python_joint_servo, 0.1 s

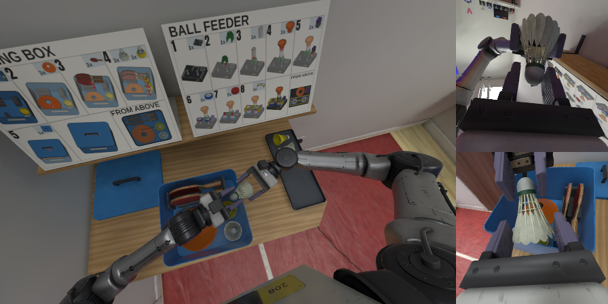R joints 31 59 -70 119 128 -42 89, 300 -120 1060, -23 93 -30, 97 24 1, 64. L joints 20 32 -68 130 32 -26 -1, 286 -70 1101, 20 -96 -20, 98 21 0, 36. Torso joints 529. Base. Head -21 67. Camera 215 -21 1655, 37 -14 -92, -35 -94 0
right.servo_j([0.540, 1.025, -1.217, 2.083, 2.229, -0.740, 1.555])
right.gripper.move(0.064)
left.servo_j([0.350, 0.554, -1.194, 2.264, 0.561, -0.454, -0.021])
left.gripper.move(0.036)
torso.move(0.529)
base.move(0.000, 0.000, 0.000)
head.move(-0.359, 1.162)

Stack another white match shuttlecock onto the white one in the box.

right.gripper.move(0.062)
left.servo_j([0.350, 0.553, -1.194, 2.263, 0.560, -0.454, -0.021])
left.gripper.move(0.022)
